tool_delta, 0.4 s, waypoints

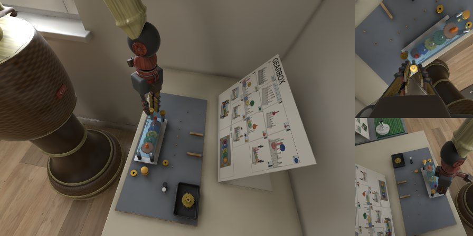R -69 510 397, 0 100 0, -69 0 -73, 22. Base. Camera 606, 5 82 57, 100 -6 0

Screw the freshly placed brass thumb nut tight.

R501500500499500393513 B501500500
